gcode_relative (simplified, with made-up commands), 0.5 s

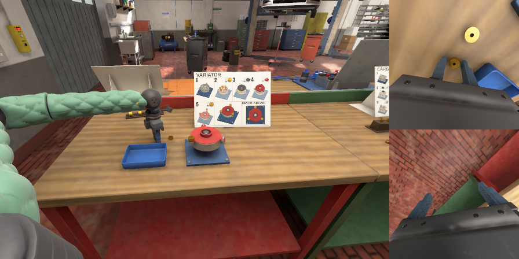R 660 -559 224, 0 0 -100, 0 100 0, 110. L 632 554 15, 0 0 -100, -50 -86 0, 36. Head 31 32. Camera 136 46 505, 72 43 -54, 51 -86 0

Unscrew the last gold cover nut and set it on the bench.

T1 G91 G1 X0.2 Y0.2 Z0.0
T2 G91 G1 X-0.4 Y-6.7 Z44.9 A0.0 B0.1 C-21.4 S41.7
